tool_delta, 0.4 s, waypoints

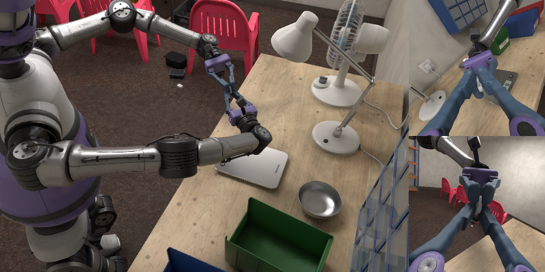R 83 738 922, -35 -12 93, 94 -1 35, 5. L 77 706 929, 34 15 -93, -93 18 -31, 2. Camera 1823, -1 71 70, 100 1 0

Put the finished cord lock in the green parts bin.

R500501500500500500495 L498497499499500482499
